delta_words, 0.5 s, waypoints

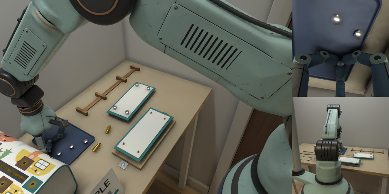R -312 538 416, 1 100 0, -75 0 -66, 10, tips 0 -13 131, 12 7 132, -11 7 132. Base. Camera 540, -2 65 76, 100 3 0

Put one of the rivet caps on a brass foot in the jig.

R right 20 up 60 cw 12 close 10t500502498i496497497m505497497 B500499500
